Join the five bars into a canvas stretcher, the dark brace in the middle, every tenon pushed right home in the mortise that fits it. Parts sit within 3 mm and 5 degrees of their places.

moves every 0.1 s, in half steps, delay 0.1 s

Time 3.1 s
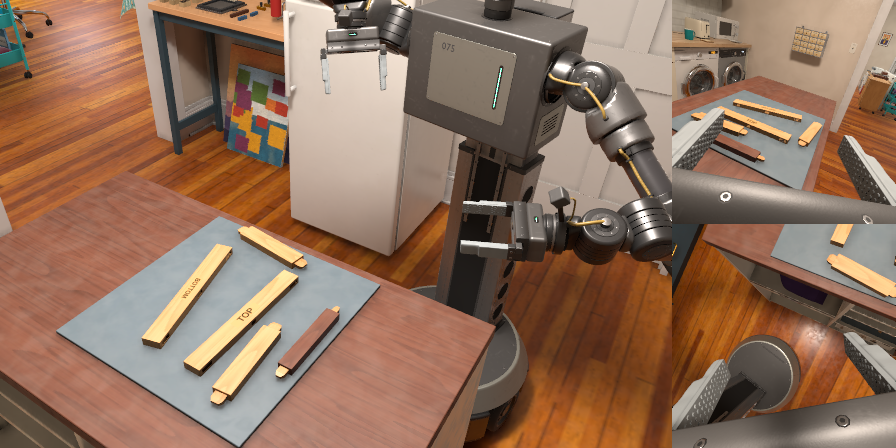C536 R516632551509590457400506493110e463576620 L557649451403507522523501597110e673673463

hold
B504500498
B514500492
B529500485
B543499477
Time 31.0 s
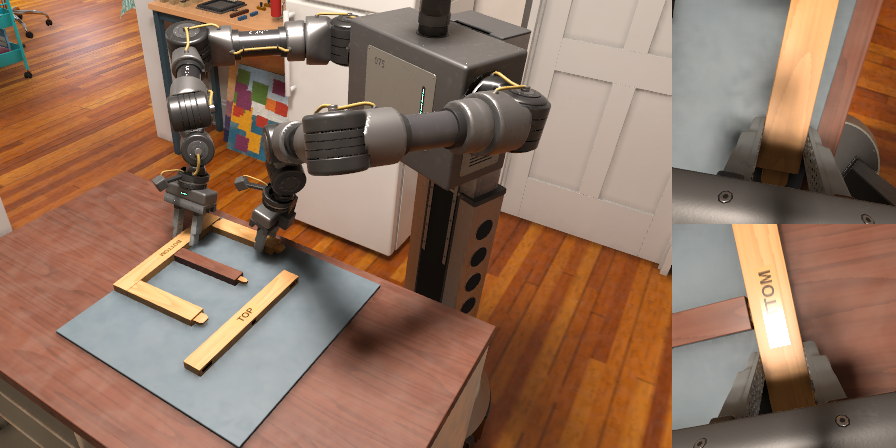C536 R420708515482593469414500550037e419624593 L465709514474596515550500586037e502612454

L493500505
L496500502
hold
hold
L496500502500500500519
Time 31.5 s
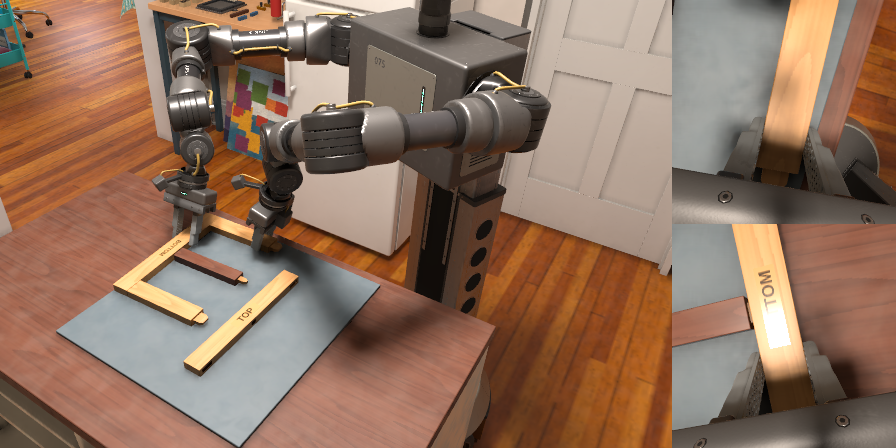C536 R420708515482593469413500550037e419624593 L463709515475596515550500586037e502612455

hold
hold
hold
L504492498
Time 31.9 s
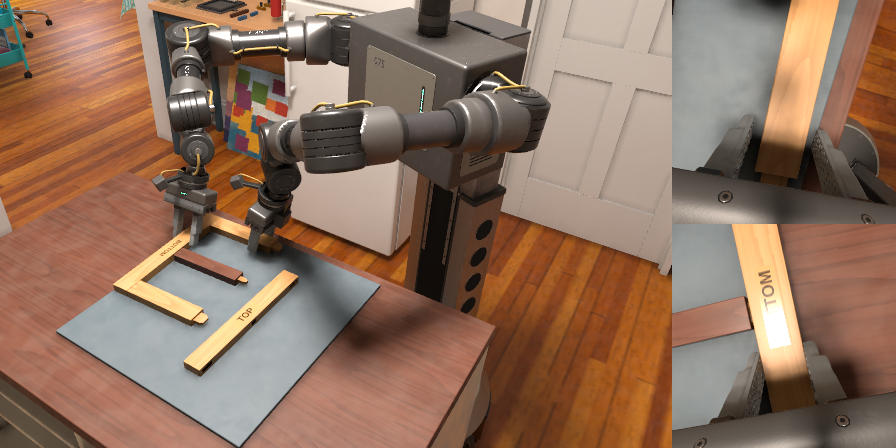C536 R420708515482593469414500550037e419624593 L463709515475596515550500586056e502612455

L508478497
L511458488500498500500
L513438476500494500500
L510438455502478501506
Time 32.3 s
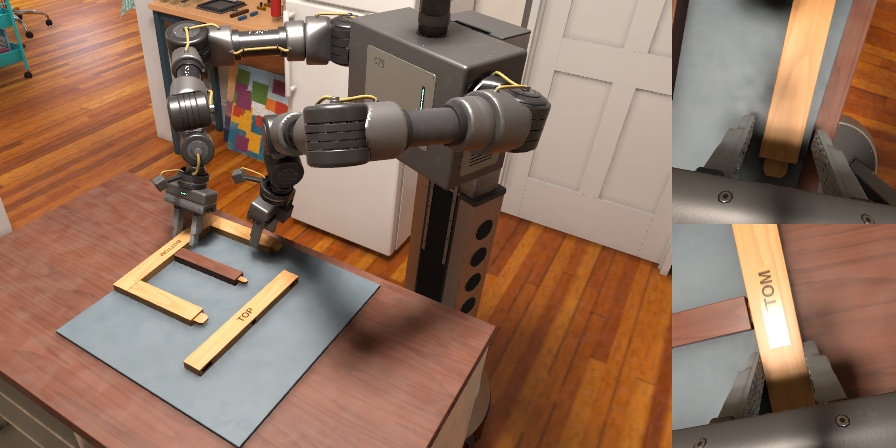C536 R420708515482593469414500550037e419624593 L464703513474596514549500587056e503609454

L500454428502454501500
L490472406500436503500e530472463
L484480393500428503500e528478468
L484484385500424503500e528484468
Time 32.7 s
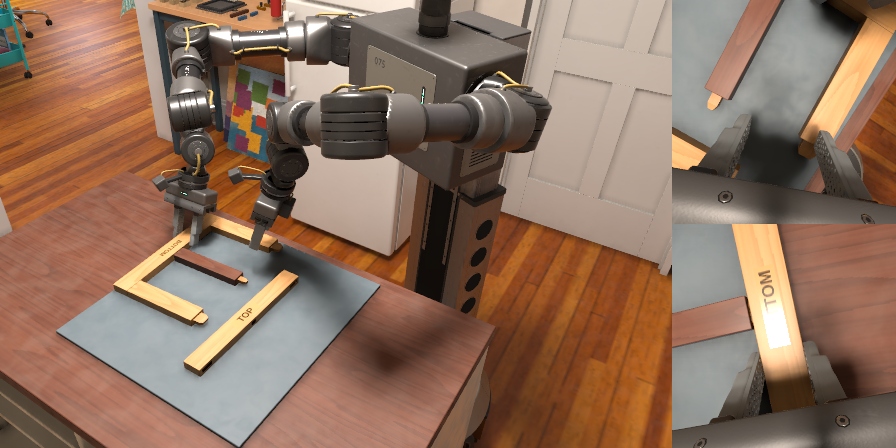C536 R420708515482593469414500550037e419624593 L464694498469595505517500598062e509601446

L484490382500424503500
L485498383497426503500
L485502386497426503500
L487508390497426503500
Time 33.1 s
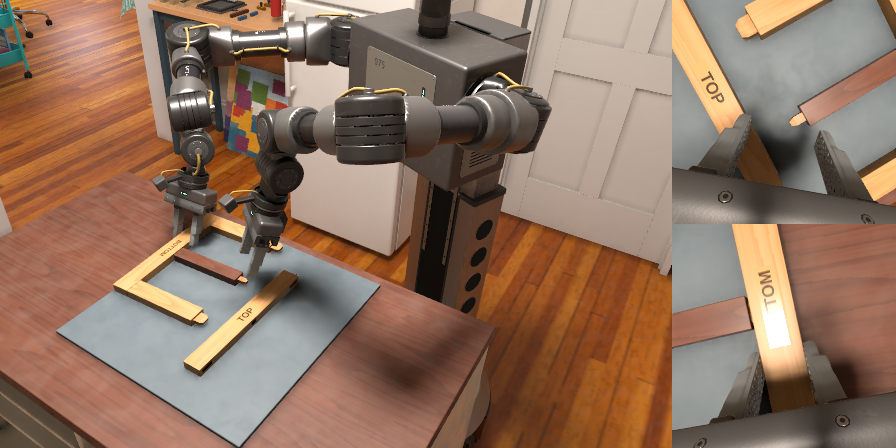C536 R420708515482593469414500550037e419624593 L460692474469594488464500593062e514599440

L488512386497424503500
L489520394496430502500
L489530413497444500500
L490536438497462500500e488530505
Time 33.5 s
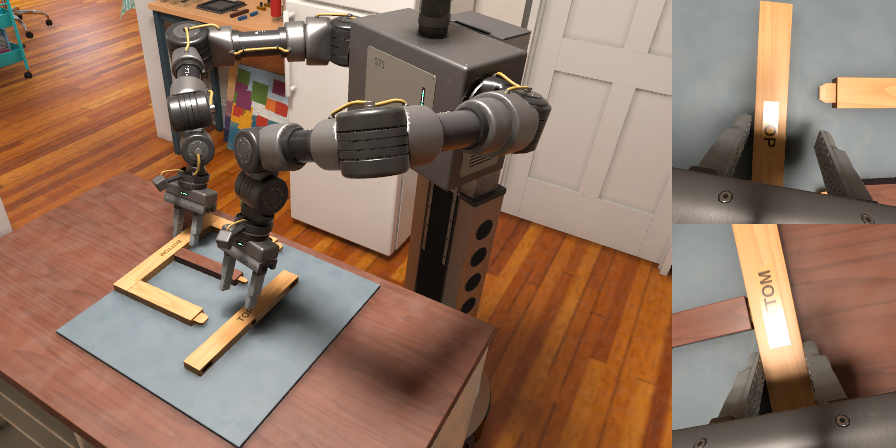C536 R420708515482593469414500550037e419624593 L457696452478594473423500564062e515603437

L492538464e492524503
L493528483
hold
hold
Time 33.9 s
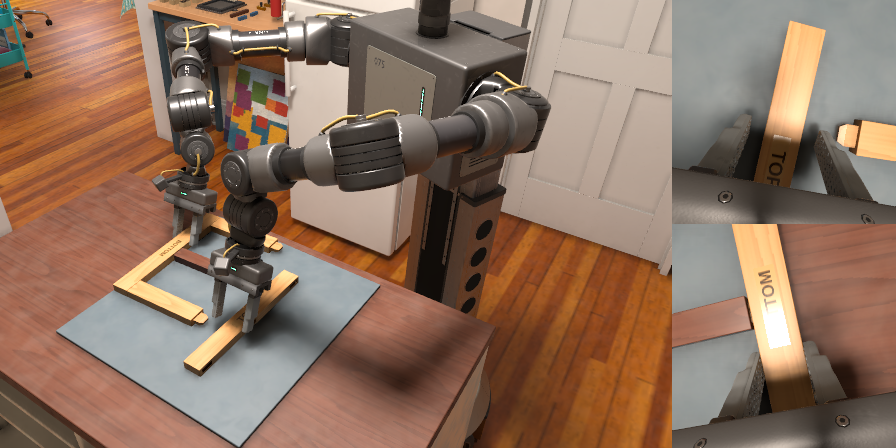C536 R420708515482593469414500550037e419624593 L456702444481593470416501554062e514608437

hold
hold
L497512497502500501500
L494524495
L494530492
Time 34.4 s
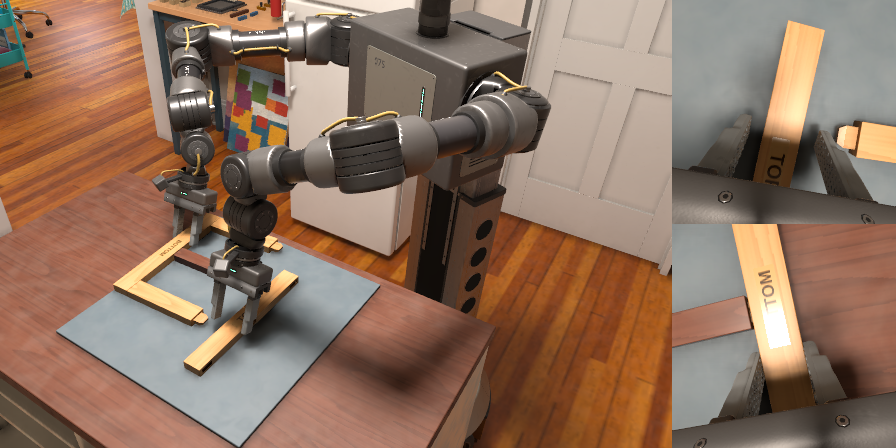C536 R420708515482593469414500550037e419624593 L455704444481594470416500554062e514609437

L495526493
L498516496
hold
L500500500
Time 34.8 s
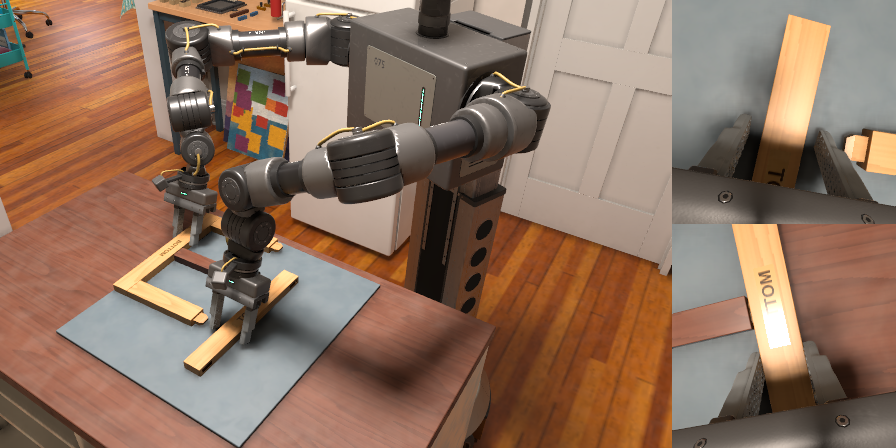C536 R420708515482593469414500550037e419624593 L454708443481594470416500554062e513613437

L500500500
L500500500500500500460
L500500500500500500460
L500500500500500500460
L500500500500500500460
L500500500500500500460
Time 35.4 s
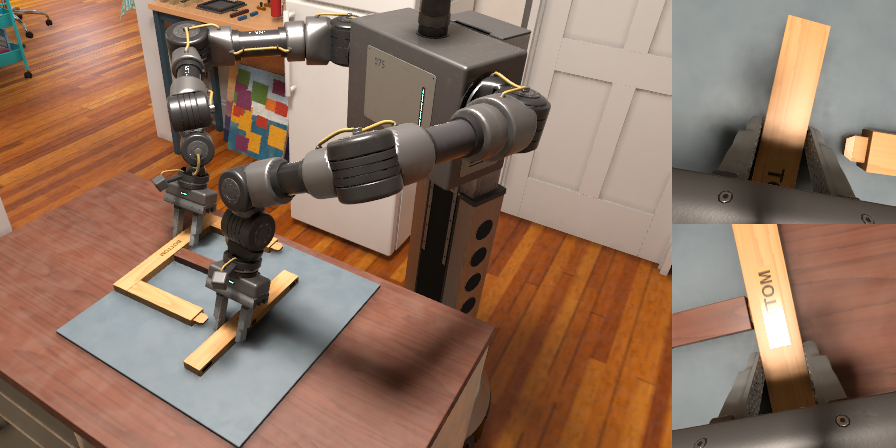C536 R420708515482593469414500550037e419624593 L454708443481594470416500554038e513613437

L500500500500500500490
L500500500500500500490
L500500500500500500490
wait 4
L500484500
L502468501500502500500
L502448507500506500500
L505440515500512500500
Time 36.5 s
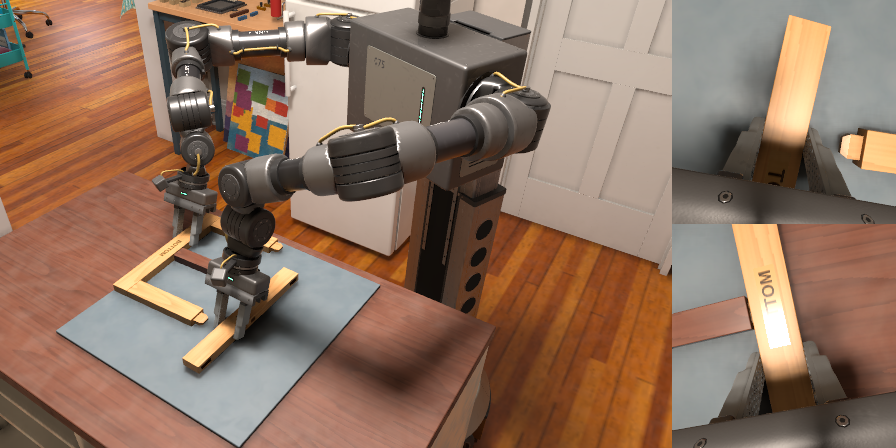C536 R420708515482593469414500550037e419624593 L454705443480593470416500555038e513611437

L506450521500534500500
L504472525500556500500
L505488528500568500500e535478469
L506492532503572500500e535482469
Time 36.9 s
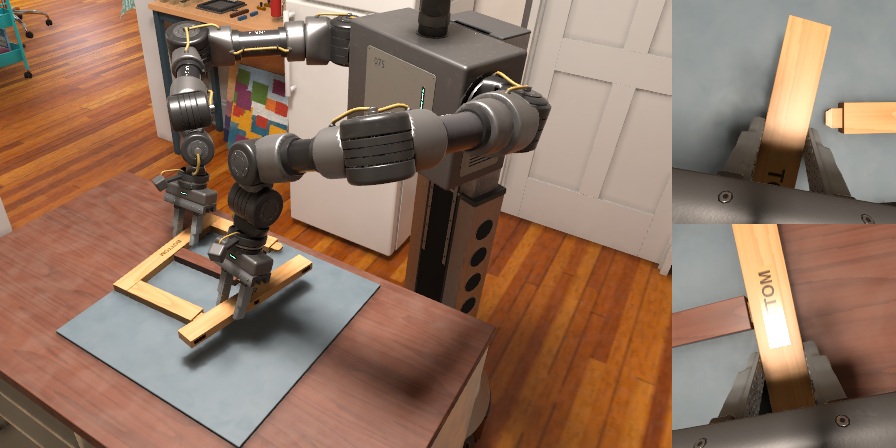C536 R420708515482593469414500550037e419624593 L455696447474593475431500572038e518604434

L509492535501572498500
L511492539500574500500
L513494540502576501500
L513496540503574500500
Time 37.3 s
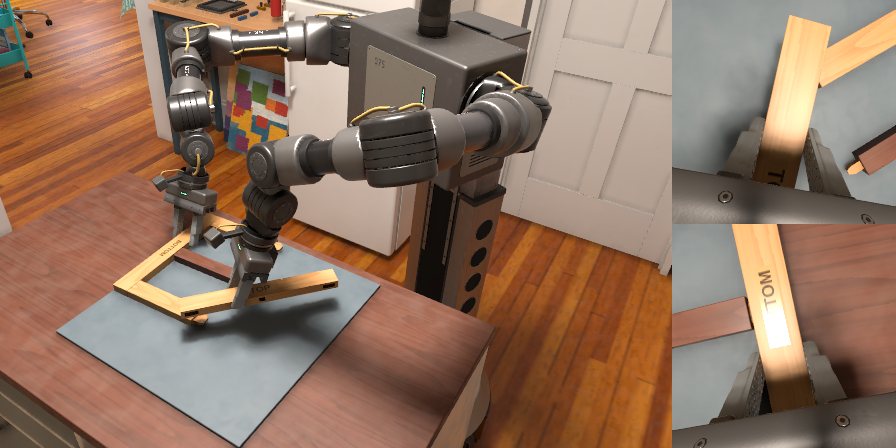C536 R420708515482593469414500550037e419624593 L457695454466593491476500597038e524601428

L514496539501572498500
L514496539500574500500
L514498539500574500500e510492495
L515500537501574498500e502492501
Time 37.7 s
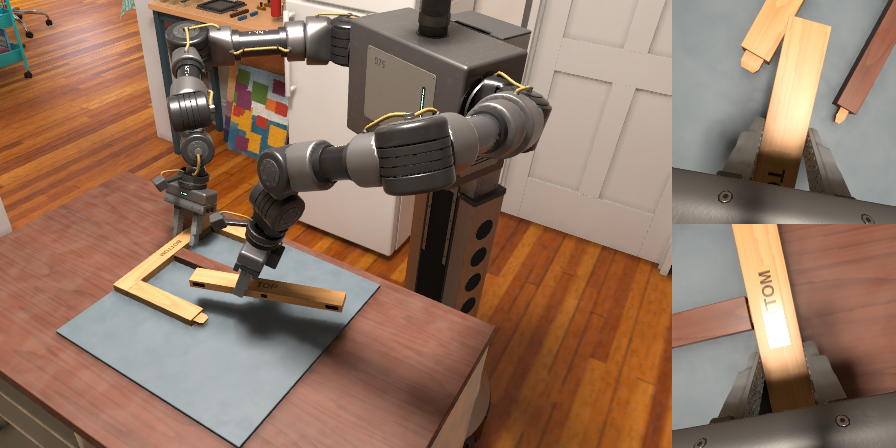C536 R420708515482593469414500550037e419624593 L460694462466593511529500596038e529601424

L517500539501574498500e495492506
L517500539500574500500e488494511
L518502537500574500500e483492517
L519502536500574500500e477490523
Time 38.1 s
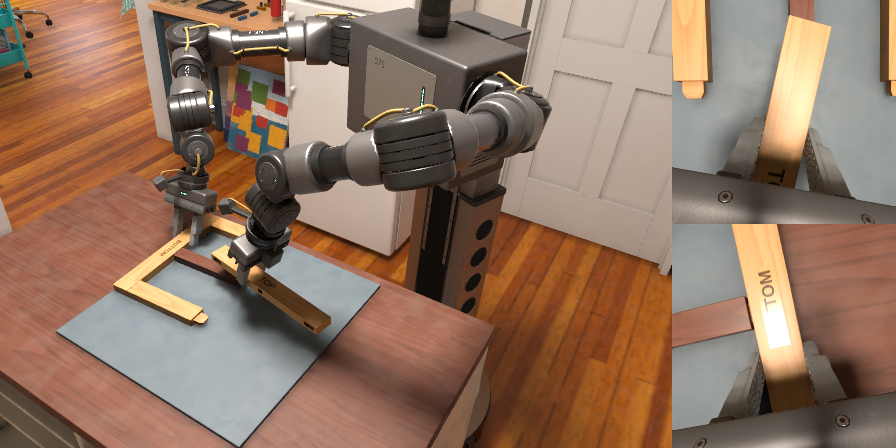C536 R420708515482593469414500550037e419624593 L463694470476594526574499568038e528599425

L521502534500574500500e472488529
L521504534500574500500
L519504533500572500500
L518506531498572499500
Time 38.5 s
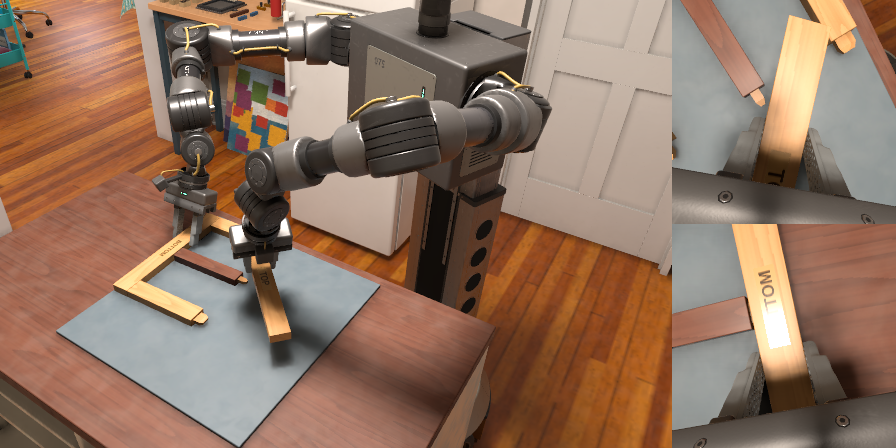C536 R420708515482593469414500550037e419624593 L467695477493593535598500521038e523597431

L517508529498574499500
L516510527500572500500
L511516523500560500500
L507522519500544500500
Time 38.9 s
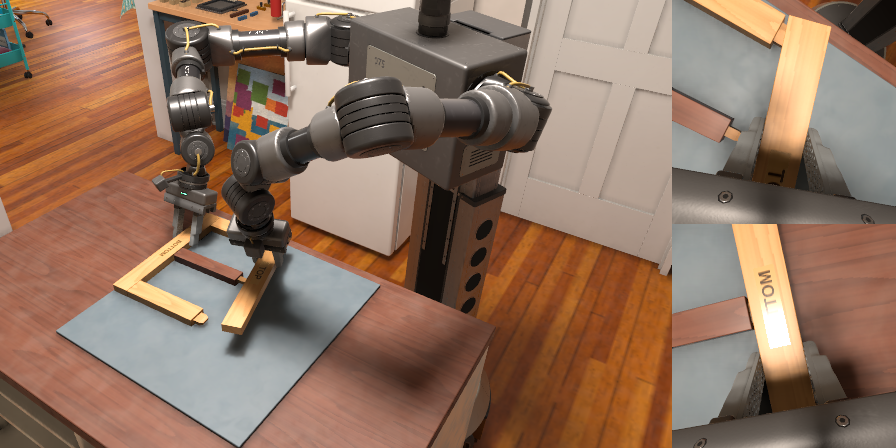C536 R420708515482593469414500550037e419624593 L471696483512593534595499469038e514595441

L502530515500524500500
L496530510
L498520506
L499508502
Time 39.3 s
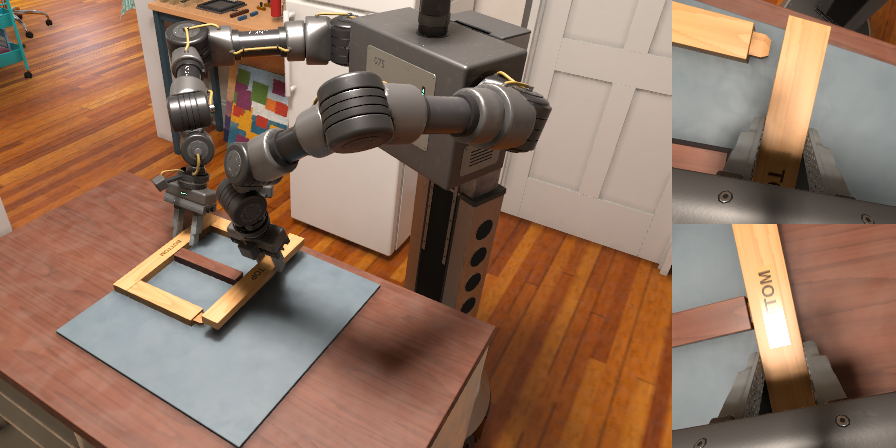C536 R420708515482593469414500550037e419624593 L471702487519593531586499450038e509597448

hold
hold
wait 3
L500506500
L497512500499500502500
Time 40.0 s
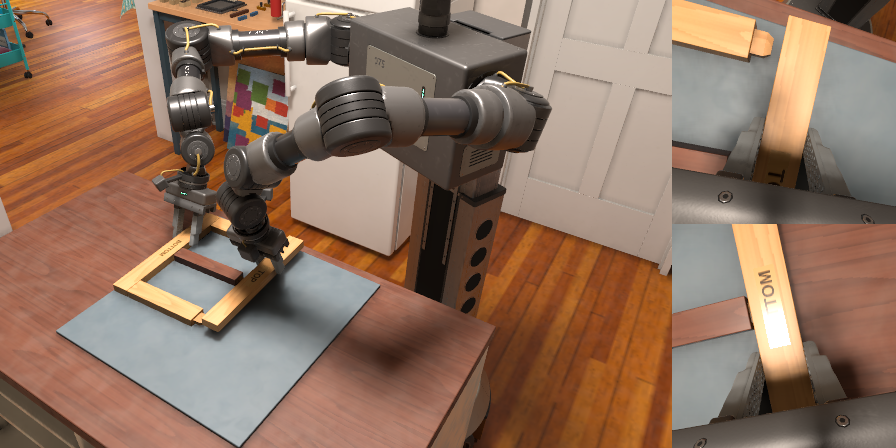C536 R420708515482593469414500550037e419624593 L471703487518593531587499450038e508598448

L497520500
L496524502
L493518505
L489510506
